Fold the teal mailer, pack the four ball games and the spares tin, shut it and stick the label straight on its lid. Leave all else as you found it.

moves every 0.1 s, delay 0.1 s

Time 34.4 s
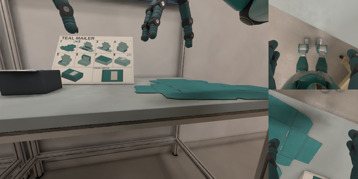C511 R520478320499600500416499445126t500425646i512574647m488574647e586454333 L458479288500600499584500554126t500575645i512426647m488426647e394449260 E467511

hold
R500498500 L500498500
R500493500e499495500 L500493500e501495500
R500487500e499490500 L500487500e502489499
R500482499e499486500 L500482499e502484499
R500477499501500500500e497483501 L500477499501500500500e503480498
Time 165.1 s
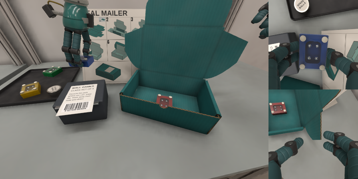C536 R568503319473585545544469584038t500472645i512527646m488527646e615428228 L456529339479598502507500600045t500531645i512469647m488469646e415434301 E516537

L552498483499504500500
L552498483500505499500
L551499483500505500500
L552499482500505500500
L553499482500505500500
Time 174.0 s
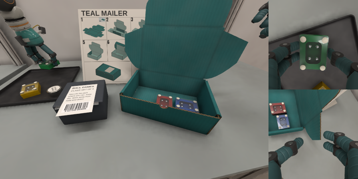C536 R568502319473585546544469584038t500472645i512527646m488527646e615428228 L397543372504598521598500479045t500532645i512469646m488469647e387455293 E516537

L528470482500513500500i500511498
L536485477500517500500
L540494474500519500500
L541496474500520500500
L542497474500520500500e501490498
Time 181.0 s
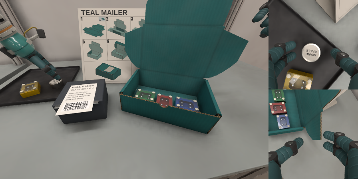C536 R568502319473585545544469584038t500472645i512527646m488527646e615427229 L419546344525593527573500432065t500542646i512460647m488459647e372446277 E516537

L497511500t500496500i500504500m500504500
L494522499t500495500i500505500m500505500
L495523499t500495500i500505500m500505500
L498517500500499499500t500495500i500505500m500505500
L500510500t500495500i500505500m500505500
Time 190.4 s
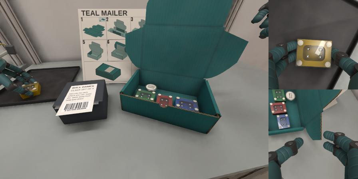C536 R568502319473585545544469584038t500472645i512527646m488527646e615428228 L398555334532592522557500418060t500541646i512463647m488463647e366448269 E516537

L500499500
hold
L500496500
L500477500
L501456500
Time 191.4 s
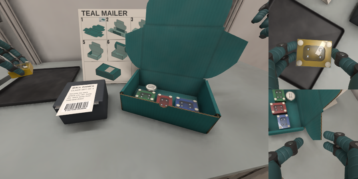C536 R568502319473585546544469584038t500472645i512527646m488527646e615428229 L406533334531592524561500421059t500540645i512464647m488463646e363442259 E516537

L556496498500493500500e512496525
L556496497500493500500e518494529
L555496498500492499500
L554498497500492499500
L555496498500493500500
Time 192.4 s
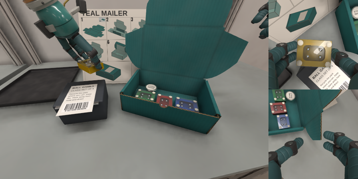C536 R568503319473585545544469584038t500472645i512527646m488527646e614428228 L466529331524592531579500439059t500540645i512464647m488463646e389439291 E516537

L556498498500493499500e551502526
L555498497500493499500e552502521
L555500497500493500500
L555498498500493500500
L555500497500493500500
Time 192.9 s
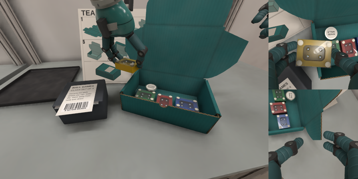C536 R568502319473585545544469584038t500472645i512527646m488527646e615428228 L496528330520592534586500450059t500540645i512464647m488463646e417440304 E516537

L555500498500493500500
L555500498500493499500e557506500
L555503498500493499500
L551508497500494500500
L535527498500496500500
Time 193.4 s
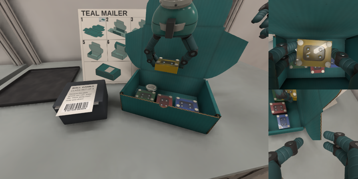C536 R568502319473585546544469584038t500472645i512527646m488527646e614428228 L526528329515592536592500462059t500540645i512464647m488463646e448445306 E516537

L518544500
L505554501501499499500
L500551500
L499537499
L499521499500500500500
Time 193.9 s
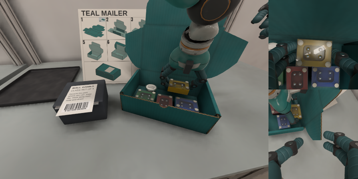C536 R568503319473585545544469584038t500472645i512527646m488527646e615428228 L536550328513592537594500466059t500541645i512464647m488463646e462461304 E516537

L499508500
hold
hold
Lt500489499i500509499m500508499
L500499501t500496500i500503500m500503500
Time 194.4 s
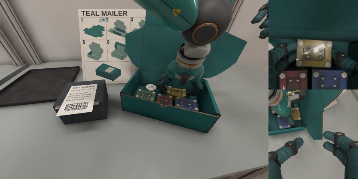C536 R568503319473585545544469584038t500472645i512527646m488527646e614428228 L536556328513592537594500466060t500541645i512464646m488464646e462465304 E516537

Lt500501500i500499500m500499500
L500496500t500502500i500498500m500498500
L499478497t500503500i500497500m500496500
L498459495t500504500i500496500m500496500
L498449494t500507500i500490500m500491500e491462501
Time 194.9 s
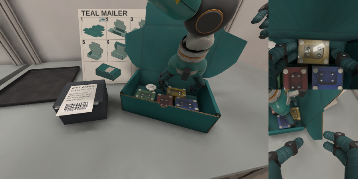C536 R568503319473585545544469584038t500472645i512527646m488527646e614428228 L535549327514592537594500466065t500544646i512461647m488461646e461462305 E516537

L498453493t500505500
L498471495i500494500
hold
L500499500
hold
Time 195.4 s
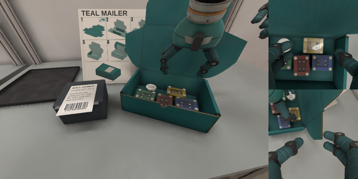C536 R568503319473585545544469584038t500472645i512527646m488527646e615428228 L534533325513592537594500466079t500549646i512453647m488453646e458449305 E516537

hold
hold
L481488503502512501500t500490500i500508500m500509500
L462476506505525502500t500487500i500512500m500512500
L453470509506530501500i500512500m500512500
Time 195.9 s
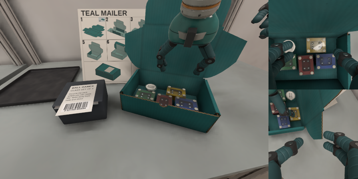C536 R568503319473585545544469584038t500472645i512527646m488527646e614428228 L529530326517591537589502455071t500545646i512456647m488456647e454447306 E516537

L453471508505530501500t500489500i500512500m500512500
L455472510505530502500t500499500i500501500m500501500e438478491
L458472513505530503500t500495499i500504499m500504499
L461473517505529502500t500496500i500504500m500503500
L463474520505528502500t500495500i500505500m500505500
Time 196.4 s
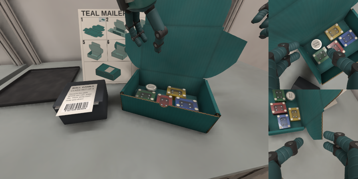C536 R568503319473585546544469584038t500472645i512527646m488527646e614428228 L506514332534589532552511415049t500534645i512467646m488467646e420435303 E516537

L465476522505528502500t500496500i500505500m500504500
L468476524505528502500i500502500m500502500e465509488
R502502505498500500500 L472480526505529502500t500492498i500506499m500506499e475516494
R503506515494500501500 L477487530506530502500t500498500i500501500m500501500
R501512519493500502500 L490503528505525502500t500494499i500505499m500505499
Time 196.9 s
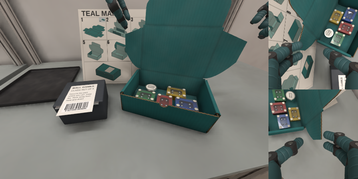C536 R568503321473586544544471585038t500472645i512527646m488527646e614428229 L489502345545587519502520402035t500526645i512474646m488473646e399437296 E516537

R497518517 L506519523503516501500t500503501i500499501m500499501
R494523513 L516531514502508501500
R493524511 L518533508
R494519508500501500500 L514526504501501500500i500499500
L507513502
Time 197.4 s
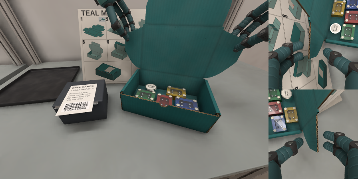C536 R566514328471588539544476586038t500472645i512527646m488527646e610434240 L493514353547587513481524405037t500528645i512473647m488473647e405447302 E516537

hold
R500499499
hold
hold
hold
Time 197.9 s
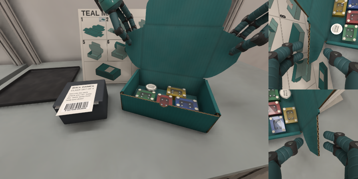C536 R565515329472588539545476586038t500472645i512527646m488527646e610435242 L494515354547587513481524405037t500528645i512473647m488473647e407449303 E516537

R500499501
hold
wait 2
Rt500504500i500496500m500496500 Lt500495500i500505500m500505500
hold
Ri500496500m500496500 Lt500495500i500505500m500506500
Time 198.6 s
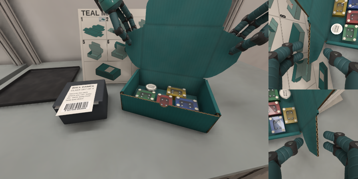C536 R565515329472588539545476586037t500473645i512526646m488526646e610435242 L494515354547587513481524405036t500527645i512474647m488474647e407449303 E516537

Rt500504500i500496500m500496500 Lt500495500i500506500m500506500
Ri500496500m500496500 Lt500495500i500505500m500506500
Rt500504500i500496500m500496500 Lt500495500i500506500m500506500
Rt500504500i500496500m500496500 Lt500495500i500506500m500506500
Ri500496500m500496500 Lt500495500i500506500m500506500
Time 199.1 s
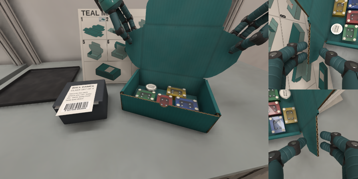C536 R565515329472588539545476586024t500479645i512520646m488520646e610435242 L494515354547587513481524405019t500519645i512482647m488483647e407449303 E516537

Rt500504500i500496500m500496500 Lt500495500i500506500m500506500
Ri500496500m500496500 Lt500495500i500506500m500506500
Rt500504500i500496500m500496500 Lt500495500i500506500m500506500
Rt500504500i500496500m500496500 Lt500495500i500506500m500506500
Ri500496500m500496500 Lt500495500i500506499m500505499
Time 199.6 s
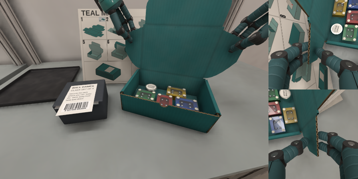C536 R565515329472588539545476586014t500484645i512515646m488515646e610435242 L494515354547587513481524405004t500512645i512490647m488491647e407449303 E516537

Rt500504500i500496500m500496500 Lt500498499i500503499
Ri500496500m500496500 Lt500492495i500507496m500508496
Rt500504500i500496500m500496500 Lt500486492i500512494m500512494
Rt500504500i500495500m500496500 Lt500483491i500513493m500513493
Rt500499500i500495500m500495500 Lt500484492
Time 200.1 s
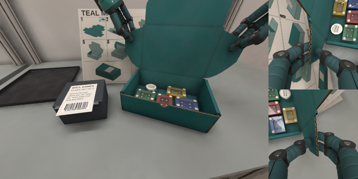C536 R565515329472588539545476586003t500489645i512509646m488509646e610435242 L494515354547587513481524405000t500509645i512493647m488494647e407449303 E516537

R499500497500504500500t500502499i500498499m500498499e497492499 L499499498500496500500m500512494
R496500492500511500500t500509496i500494497m500494497e493481498 L498499493500489501500
R494500490500517501500t500516493i500491495m500491495 L498499490499483500500
R493501491499519503500t500516492i500489494m500488494 L499500489497482498500
R492500493498518504500i500488495m500486494 L501500490496482498500e500488496
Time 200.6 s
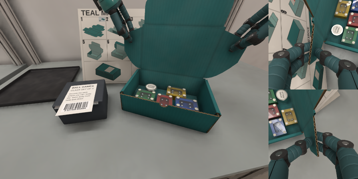C536 R564515326477587543557476578000t500492645i512507646m488508646e607429241 L494515351544588519495524403000t500509644i512494646m488493647e405446302 E516537

R491501494497518504500 L502500490495482498500e503487497
R491500494498518505500e493493503 L504500490495482498500t500486493i500510496m500515493e503490498
R490501494498518505500m500485493e498498503 L504501489495482497500e503493500
R490501494498518505500e498500503 L505500489495482497500
R490501494497518505500e499502503 L505500489495482497500
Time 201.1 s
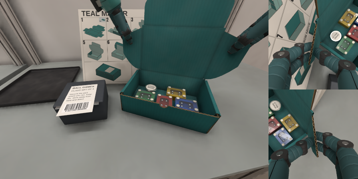C536 R562515323486588546582484555000t500493644i512507646m488508646e603423242 L493516347540588526529515405000t500508644i512494646m488492647e405440300 E516537

R490501494497518505500e498501503 L505500490495482498500
R491501494498517505500i500487494m500487495 L504501490495482498500
R491501495499517505500 L505501490496482496500
R490502497500518507500 L506501491497483494500
R489502498501517508500 L506501493497483493500
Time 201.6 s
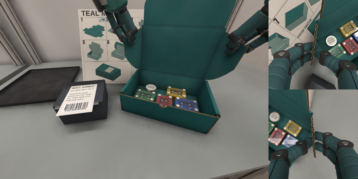C536 R558515320494588547596494526000t500492644i512507646m488507646e601423244 L495516342534588532559506420000t500508644i512494646m488493646e408437300 E516537

R489503498502517508500 L507502493496483492500
R490503498503517508500 L508502493497483492500
R490503498503517508500 L507502494497483492500
R490504499502517508500 L507502494497483492500
R490504499502516508500 L507502494497483492500
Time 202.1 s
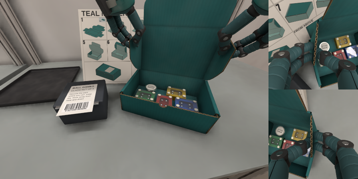C536 R553516319497585552599507493000t500492644i512507646m488506646e601425245 L497516338535586538581492442000t500509645i512494646m488493646e408439301 E516537

R490504499502516508500e497506507 L507503494497483492500
R489504499502517508500 L507502494497483492500
R489507495503513509500 L504506492497487491500
R490513487505505510500 L499512486498495489500
R491520480507499509500 L494519481501501488500
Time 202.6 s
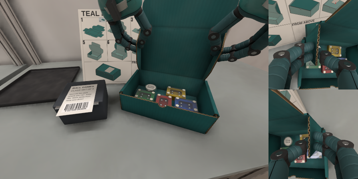C536 R549517318501582557591523466000t500491645i512507646m488506646e601429248 L500518334536583544592477469000t500509645i512494646m488494646e409443302 E516537

R491527478509496507500 L492525479503503488500t500484492m500513495
R493524483508496505500t500516492i500490496m500489495 L494521484503504491500
R496512493 L498511494e492510498
hold
hold
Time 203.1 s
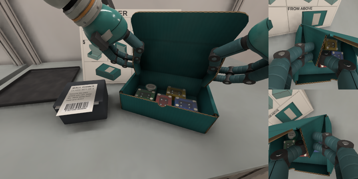C536 R545525309491574567589536472000t500491645i512506645m488506646e610442245 L497526326550574545586463465000t500509645i512495645m488494647e399453300 E516537

L501501500
Lt500491496i500505498m500507497
L501501500t500499500i500501500m500501500
Lt500501500i500499500m500499500
Lt500502499i500498500m500497500
Lt500503499i500497500m500496500
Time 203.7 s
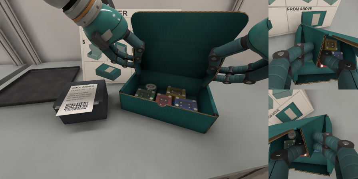C536 R545525309491574567589537472000t500491645i512506645m488506646e610442245 L497526326550574545586463465001t500511646i512493646m488493647e399453300 E516537

L500501500500500500500t500508499i500492500m500490499
Lt500516500i500481500m500481499
L500501501t500522500i500471499m500473498
Lt500526501i500469500m500465497
Lt500526500i500473500m500463495
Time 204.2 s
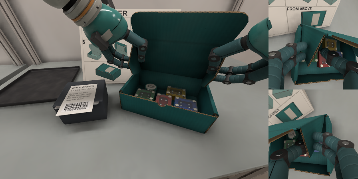C536 R545525309491574567589537472000t500491645i512506645m488506646e610442245 L497526326550574545586463465034t500526645i512476646m488474646e399453300 E516537

Rt500517491i500491497m500489494 Lt500517500i500484501m500482500
Lm500496502
Lm500505503
hold
hold
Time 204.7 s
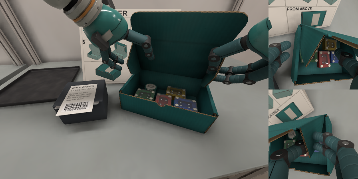C536 R545525309490574567589537472000t500491645i512506645m488507646e610442245 L498526326550574545586463465084t500551646i512450647m488447646e399453300 E516537

L500500500
L491493496m500501500
L476480490
L463474493501502502500
L457478503502504504500
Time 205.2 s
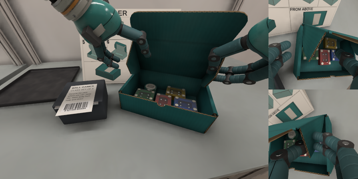C536 R545525309490574567589537472000t500491645i512506645m488507646e609442245 L493522324550574545586463465084t500551646i512450647m488450647e394450297 E516537

L461481513502506507500e473474471
L472480520503509509500e486474479
L487477524504511511500
L502476525505512512500
L513477522505512512500
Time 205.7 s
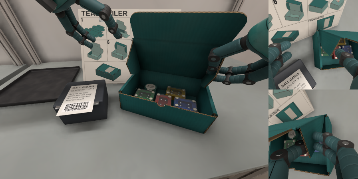C536 R545525309490574567589537472000t500491645i512506645m488507646e610442245 L476510331546578543585476452083t500551646i512450647m488450647e382437284 E516537

L519478518505512512500
L527481511505512513500
L536485501505512512500
L544488493505511512500e545483518
L547490488506511511500e551481515
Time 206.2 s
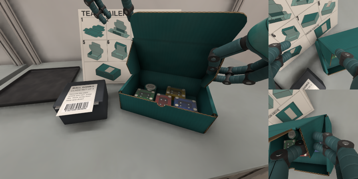C536 R545525309490574567589537472000t500491645i512506645m488507646e610442245 L488499338537583541574500433083t500551646i512450647m488450647e397430292 E516537

L549491486505511511500e552485513
L549492485505510511500e554488510
L549492484505510511500e556489506
Ri500492498 L549491485505510510500e555490501
L549492485504511510500e555492497
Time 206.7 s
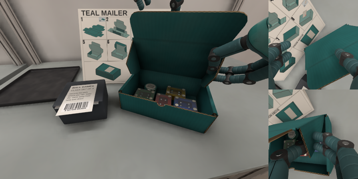C536 R545525309490574567589537472000t500491645i512506645m488507646e610442245 L514494330528586543557521421083t500551646i512450647m488450647e426421298 E516537

L548492484504511510500
L537497483504509508500
L520505481503505505500
L506507484502503502500
R499502501 L500504492500501501500
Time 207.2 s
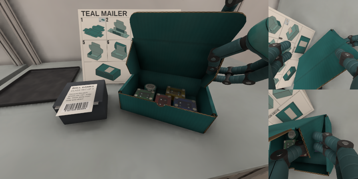C536 R545525309490574567589537472000t500491645i512506646m488507646e609442245 L535493321521587545539535415083t500551646i512450647m488450647e450419296 E516537

hold
hold
hold
R500500500500500500500
hold
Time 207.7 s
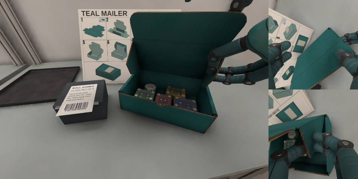C536 R545525309490574567589537472000t500491645i512506646m488507646e609442245 L535493319520587545538535414083t500551646i512450647m488450647e451419296 E516537

hold
hold
R500500500
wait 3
Rt500513494i500494498m500491497
R499502501t500504498i500498499m500497499
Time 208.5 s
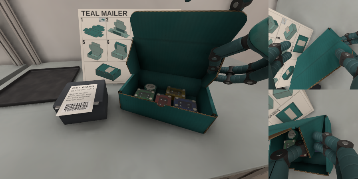C536 R545525309491574567589536472000t500491645i512506646m488507646e610442245 L535493319520587545538535414083t500551646i512450647m488450647e451419296 E516537

R499503501500499501500t500499500i500501500m500501500
Rt500498500i500502500m500502500
Rt500497500i500504500m500504500
Rt500496500i500505500m500505500
Rt500487500i500516500m500515500
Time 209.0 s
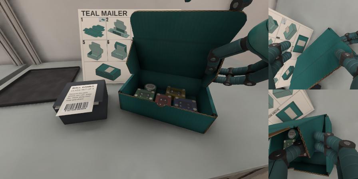C536 R545526309490574567589537473006t500487645i512509646m488510646e610443245 L535493319520587545538535414083t500551646i512450647m488450647e451419296 E516537

Rt500480500i500524500m500523500
Rt500474500i500527500m500530499
Rt500473500i500527501m500538497
Rt500472500i500527500m500530499
Rt500475500i500525500m500522500
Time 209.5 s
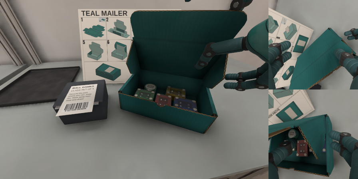C536 R545526309490574567589537473072t500456646i512542647m488548646e610443245 L535493319520587545538535415083t500551646i512450647m488450647e451419296 E516537

Rt500477500i500522500m500515502
Rt500486500i500515500m500510501 Lt500501500
Rt500491500i500510500m500508501
Rt500495499m500504500
Rt500497499
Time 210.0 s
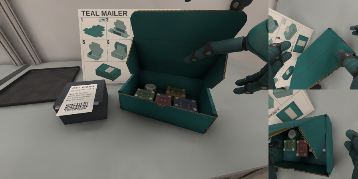C536 R545526309490574567589537473125t500429646i512570647m488571647e610443245 L535493319520587545538535414083t500551646i512450647m488450647e451419296 E516537

Rt500500499
Lt500501499
hold
R501500499501499500500
R506502493504493502500
R510504487507487504500 Lt500501500
